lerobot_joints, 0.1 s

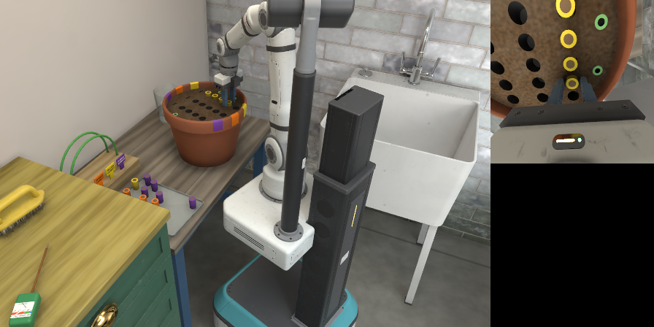R joints 20 7 121 0 52 -20, 443 -137 228, 1 0 -100, 1 -100 0, 32. Torso joints 387. Base. Camera -576 920 1046, 52 -60 -61, -75 -67 1
{"j1.pos": 19.8, "j2.pos": 7.5, "j3.pos": 120.5, "j4.pos": 0.3, "j5.pos": 51.6, "j6.pos": -20.5, "grip.pos": 29, "t1.pos": 387.1, "forward.pos": 0.0, "left.pos": 0.0, "turn_left.pos": 0.0}

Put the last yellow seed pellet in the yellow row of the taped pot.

{"j1.pos": 19.6, "j2.pos": 6.3, "j3.pos": 119.5, "j4.pos": 0.3, "j5.pos": 53.7, "j6.pos": -20.3, "grip.pos": 29, "t1.pos": 387.3, "forward.pos": 0.0, "left.pos": 0.0, "turn_left.pos": 0.0}
